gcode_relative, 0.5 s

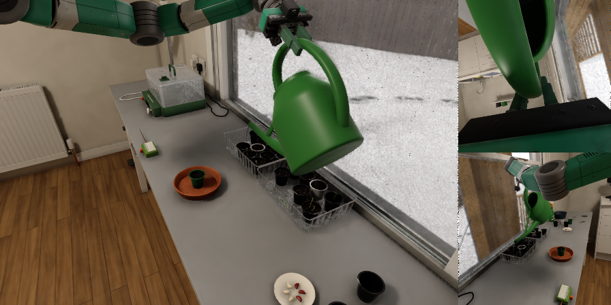R 585 -277 1221, -6 -89 -45, 100 -7 0, 26. Camera 142 -794 1375, 36 76 -54, 89 -45 -3

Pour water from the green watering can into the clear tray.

G91 G1 X-1.3 Y-21.2 Z-9.4 A3.8 B-0.3 C0.0 S0.0
